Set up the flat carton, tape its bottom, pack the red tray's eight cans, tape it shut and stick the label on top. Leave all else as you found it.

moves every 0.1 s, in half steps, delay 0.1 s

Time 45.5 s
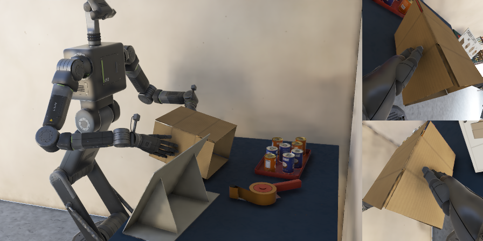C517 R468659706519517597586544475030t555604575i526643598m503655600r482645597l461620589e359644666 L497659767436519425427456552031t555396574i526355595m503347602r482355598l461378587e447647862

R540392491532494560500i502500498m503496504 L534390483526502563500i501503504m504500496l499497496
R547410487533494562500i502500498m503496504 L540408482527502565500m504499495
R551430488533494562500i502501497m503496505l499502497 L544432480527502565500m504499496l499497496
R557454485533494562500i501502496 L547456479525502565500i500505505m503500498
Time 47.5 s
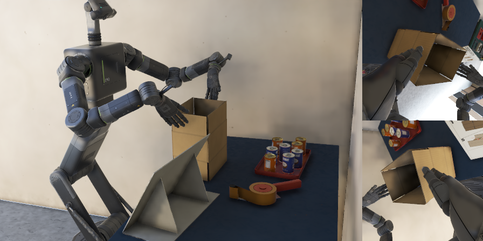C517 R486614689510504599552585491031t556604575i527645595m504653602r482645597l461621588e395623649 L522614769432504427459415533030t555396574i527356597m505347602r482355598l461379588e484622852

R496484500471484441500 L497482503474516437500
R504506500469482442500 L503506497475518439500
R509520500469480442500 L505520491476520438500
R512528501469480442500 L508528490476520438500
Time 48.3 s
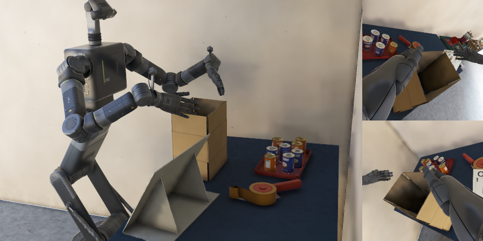C517 R488617688504540592598514489031t556604575i527645595m504653602r482645597l461621588e392631653 L524617768434540437427485567030t555396574i527356597m505347602r482355598l461379588e478631851

R512532501467480442500 L507532490478520437500i500499499
R512534501467480442500 L508532490477520436500i500500499
R512534501466480441500 L507534490477520436500
R512534501466480441500 L506534489477522436500
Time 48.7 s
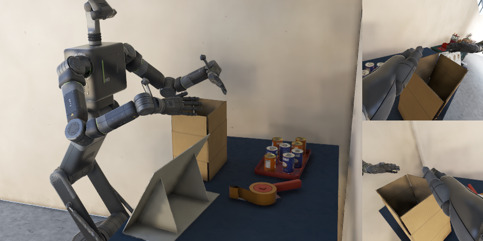C517 R491624688511556582596474505031t556604575i527645595m504653602r482645597l461621588e393637659 L526624766446557438440526575030t555396574i527356596m505347602r482355598l461379588e475637846

R512534501466480441500 L505534491477522436500
R512534501466480441500 L505536491478522437500
R510534502466480441500 L505536491478520437500l500501500
R509536500467480442500 L507536490478520437500
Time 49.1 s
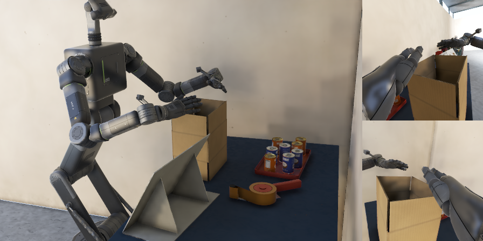C517 R494632688526566571577442526031t556604575i527645595m504653602r482645597l461621588e395642665 L528632764464566435469558576030t555396574i527357597m505347602r482355598l461379588e474641840

R509534500469480446500 L505532491479520439500l499498497
R506522499479488463500 L502520495486512460500l499496495
hold
L498500501
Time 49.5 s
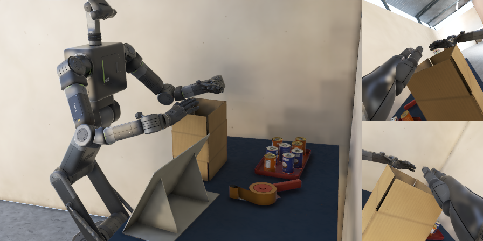C517 R497638688541567562549427547031t556604575i527645595m504653602r482645597l461621588e398645670 L530638762481567429503573568030t555396574i527357597m505347602r482355598l461380589e473643834

hold
hold
R498498501
hold
R496496502
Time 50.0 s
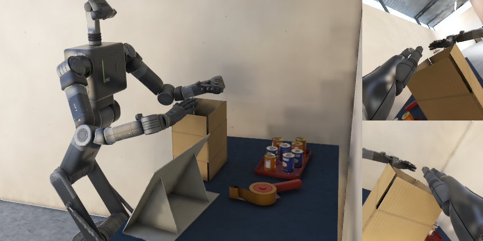C517 R497638687542567561548426548031t556604575i527645595m504653602r482645597l461621588e398645670 L530639762482568429504573568030t555396574i527357597m505347602r482355598l460380589e473643834

R495496502 L496496502
hold
hold
hold
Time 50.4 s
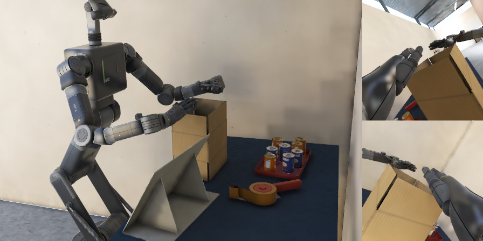C517 R496638688542567561548426548031t556604575i527645595m504653602r482645597l461621588e398645670 L530638762482568429504573568030t555396574i527357597m505347602r482355598l460380588e473643835

R499518498502496499500 L491518500497500499500
R500540496505494498500 L484540498494498501500
R501554497507494497500 L486556498493498503500
R500554504507498497500 L491556495493498503500
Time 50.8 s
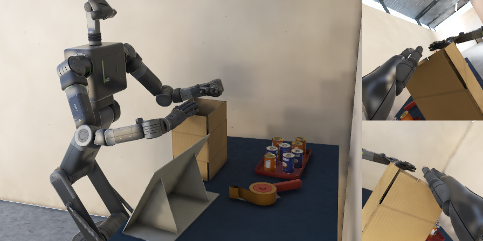C517 R497643687541565564546425547031t556604575i527645595m504653602r482645597l461621588e399645671 L529643762482566427503575566030t555396574i527357596m505347602r482355598l460380588e471645834

R505546515 L492544486
R509534529496500502500 L486532473502500499500
R515520544484500507500 L479522459516500493500t501501501
R519516553469502514500 L474522448531498486500
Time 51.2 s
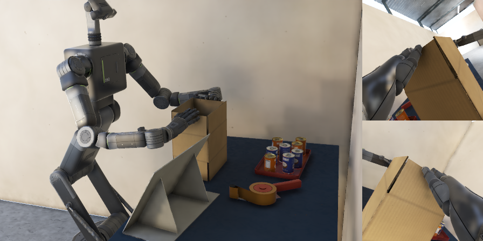C517 R498651691541565564546424547031t556604575i527646594m504653602r482647595l461621588e400648675 L527651758482564426502576565028t555394570i527357596m505347602r482355597l460379588e468648832

R519520551454502521500i500499501r501497503 L476524452547498479500t501502503i500501501m500499499r500500499
R512528541442502526500r501496504 L481528463559496475500t501502503
R503530521434500528500i500498502r501497504l500502497 L490528483566498472500t501502504i500501502m499500499r499502502
R495532504432500529500i500497503r501497503 L496528500568500471500t501502504m499500499
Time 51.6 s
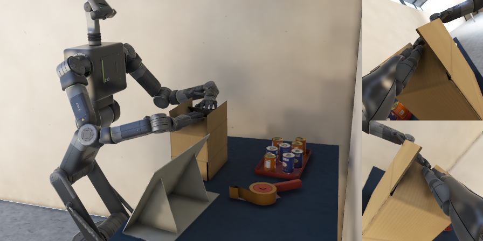C517 R501656699531586540555449566031t556604575i527646594m504654602r482645597l460621588e401646673 L523656751493586450510551585030t556396573i527357597m505345601r483353595l460379588e469647833

R486526484434498530500i500497503r501498503 L503524521568502471500t499501503i499500501m499501501
R480522470437496531500i500496504 L508520532565504473500t499501503i499501501r499503504
R476510456444496527500 L514504531558506478500t501502502
R475496450459498521500i499495505 L516486521550506484500i498504505m500503504r498505506
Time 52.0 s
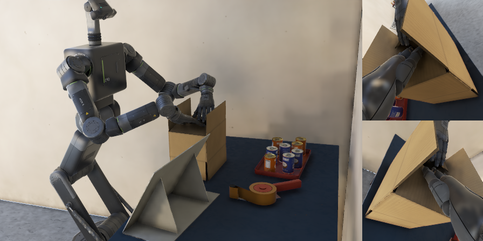C517 R499660697513599500558492581032t556604575i528647592m505654601r483647595l461620588e407638667 L523660754509599490520508598034t555397576i528353592m505343598r483350591l460379588e476640835

R475468450487502506500i498495505 L515450489529508496500t501500500i498504506r498507508
R478442455515506493500i497494505m499498502 L511418457510510507500i498506508m499505506r498510512
R481422463531508486500i497495504m499497503r498494507 L504396432498514514500t499498498i498508511m499507508r498510512
R482418475535506486500i499497501r498494507 L498388418494516516500i498509510m499505506r498507508
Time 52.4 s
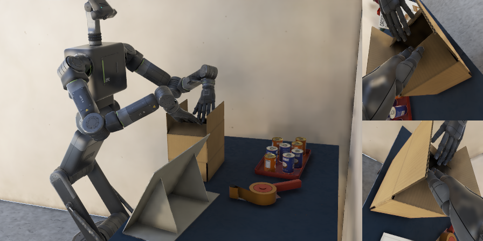C517 R496652690511599495558497581030t556604575i526644596m504654601r483646596l461620588e408632662 L526649749511599506528491596032t556397576i527354594m504346601r482355597l460379588e486631826

R484416485535506484500i500499501m500501500r499497503 L493388411492516517500i500503503m500501501r500501501l500501500
R487420491533504485500i501499502m500501499r500501499 L494394419491516515500t501500499i501499498m500499499r501497496
R491446495520502491500r501503497 L495430450r502496496l500497497
R496476500509502496500 L497468479497504503500t499500500r501497497
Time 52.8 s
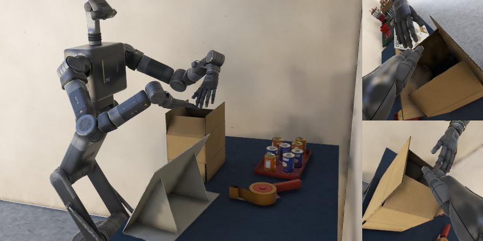C517 R493636688522596518559473576029t556604575i526642598m504653602r482643600l461621588e404632659 L525629733501600501539499592028t556396574i526358598m504348603r481357599l461382591e493618808

Ri500501500 Lt499500500i500499499
R500498504 Ll500500499
Ri500502499
Ri500501499
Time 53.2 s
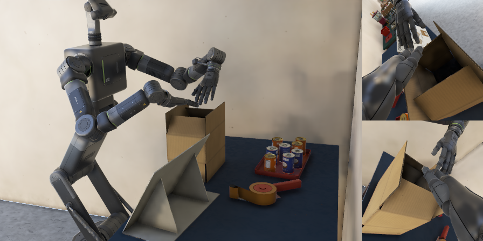C517 R493635688523596519559471575029t556604575i527643598m504653602r483645598l461621588e403632659 L524627731500600500540500592029t555396574i527357597m504347603r482355598l461379588e494615804

Ll499497497
Lt514509503i499502502
Lt529536517i497506506m500503502r501502502l500497497
Lt522570533i496510509m500514506r503503503l503497497
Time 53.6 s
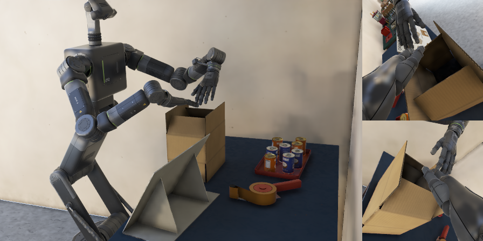C517 R493635687522596519559471575030t556604575i527643597m504653602r483645598l461621588e403632659 L524627731500600500540500592034t564401577i526358598m504347603r482355598l460378587e494615804

Lt487595537i496510508m500520505r504510505l506497497
Lt443599519i497507504m500513501r504509504l507498498
Lt436569501l506499499
Lt460537490m500503499r501504501
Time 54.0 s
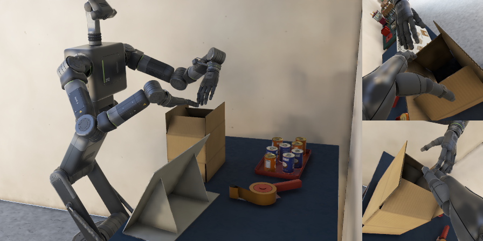C517 R493635687522596519559471575030t556604575i527643597m504653602r483645598l461621588e403632659 L525627731500600500540500592096t544513618i521370607m504367608r487366603l467375584e494615804

Lt483515491m500503500
hold
R496498506499504498500 Lt496502496
R483502530502524490500 L492498493t499501498
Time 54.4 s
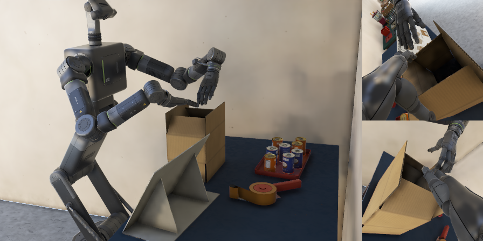C517 R493635688523596519559471575030t556604575i527643597m504653602r483645598l461621588e403632659 L525627731500600500540500592096t516536607i521370607m504370608r487369604l469375584e494615804

R468504556507546481500 L487500482
R456504573510558474500 L482500475
R455502575511562471500 L482500475e499496487
R458502576511560471500 L484500474e502490490
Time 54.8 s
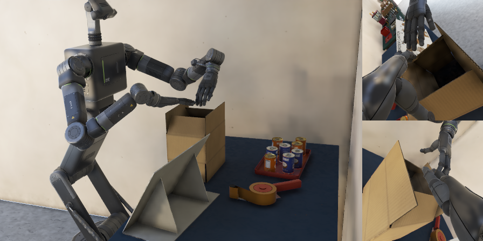C517 R488636698540591513575460552030t556604575i527644597m504653602r483645598l461621588e390641662 L522628728500600500540500592096t515537606i521370607m504370608r487369604l469375584e494615802

R462502576511558471500e437592632 L487502475e503490492
R464506571508556470500 L487506475e504490494
R465512564506554469500 L485512472e502490495
R470522546498542461500e393534652 L482528464e497500488
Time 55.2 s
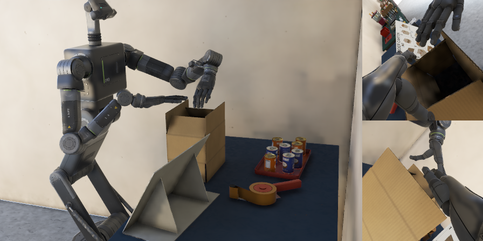C517 R481637711560580500579441517030t556604575i527644597m504653602r483645598l461621588e376658686 L520629722500600500540500592096t515537606i521370607m504370608r487369604l469375584e494613801

R478534530492526458500e384504603 L480546461
R486536513487510466500e415494554 L483566468
R494526505492502482500 L492574482
R502516499494500492500 L498580496
